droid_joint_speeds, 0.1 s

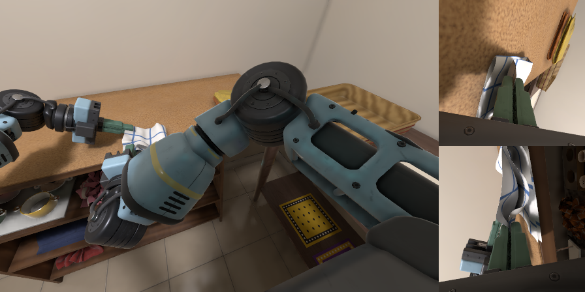R joints 134 -11 -119 95 20 -96 -147, 586 100 879, 99 0 -12, -12 0 -99, 2. L joints 118 33 -82 62 -42 63 -161, 674 108 886, 5 -86 -51, 4 -51 86, 2. Torso joints 288. Base. Head -19 45. Camera 227 -26 1192, 67 -23 -70, -32 -95 0

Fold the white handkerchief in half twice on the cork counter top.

[0.00, 0.03, -0.02, 0.01, -0.02, 0.02, 0.01, 1.00, 0.01, -0.09, -0.01, -0.10, -0.03, 0.04, -0.03, 1.00, 0.000, 0.000, 0.000, 0.00, 0.00, 0.00]
